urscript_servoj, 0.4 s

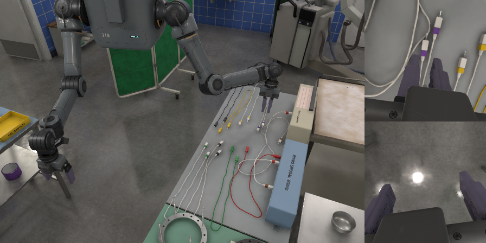R joints 29 -5 -10 67 3 -96 8, 585 -149 101, 0 0 -100, 0 -100 0, 94. L joints 15 24 132 82 -37 -111 -103, -16 682 84, 38 -6 -92, -18 -98 -1, 18. Torso joints 591. Base. Camera 1196 503 996, -75 -17 -65, -19 98 -3
servoj([0.4977, -0.0855, -0.1678, 1.1712, 0.0562, -1.6759, 0.1322]) # right
rq_move(0) # right
servoj([0.2694, 0.4185, 2.3084, 1.4238, -0.6438, -1.9410, -1.7949]) # left
rq_move(205) # left
set_torso([0.591])
set_base([0.000, 0.000, 0.0000])

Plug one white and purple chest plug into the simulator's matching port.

servoj([0.2052, 0.3752, 2.2781, 1.2876, -0.6273, -1.7955, -1.7586]) # left
